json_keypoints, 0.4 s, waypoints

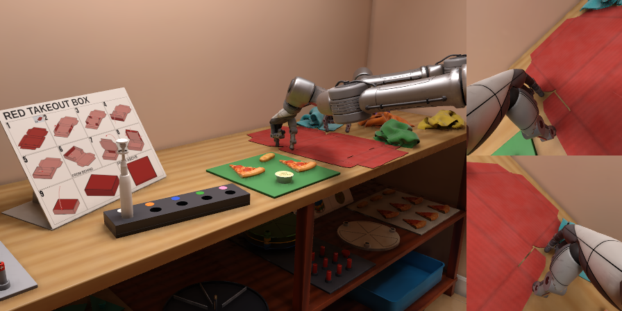R 864 -212 902, -10 -2 -99, 97 21 -10, 46, tips 12 8 133, 16 93 135, 7 47 80, -11 44 71. L 849 126 903, -10 2 -99, -99 13 10, 46, tips 12 -8 133, 16 -94 134, 7 -47 80, -11 -43 72. Base. Camera -224 1346 1360, 71 -64 -30, -67 -74 0
{"right": {"points": [875.9, -209.4, 1021.3, 831.7, -218.9, 905.3, 896.0, -204.7, 898.6], "thumb": [11.7, 7.8, 132.8], "index": [15.9, 93.4, 134.7], "middle": [6.6, 47.1, 80.1], "ring": [-11.2, 44.0, 71.2]}, "left": {"points": [861.3, 124.0, 1022.2, 816.8, 130.1, 906.1, 881.7, 121.5, 899.4], "thumb": [11.7, -8.3, 133.3], "index": [16.0, -93.5, 134.3], "middle": [6.5, -47.0, 80.3], "ring": [-11.1, -43.3, 71.6]}, "base": [0.0, 0.0, 0.000]}

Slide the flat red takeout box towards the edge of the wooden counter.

{"right": {"points": [872.1, -209.0, 1017.8, 827.7, -218.6, 901.9, 892.3, -204.3, 895.0], "thumb": [11.2, 7.8, 132.7], "middle": [6.6, 47.1, 79.3], "ring": [-11.2, 44.0, 71.3]}, "left": {"points": [857.3, 123.9, 1017.7, 812.7, 130.1, 901.7, 877.6, 121.4, 895.0], "thumb": [11.8, -7.5, 133.2], "index": [16.5, -93.3, 135.0], "middle": [6.8, -47.1, 80.8], "ring": [-11.1, -44.0, 71.2]}, "base": [0.0, -0.1, 0.000]}
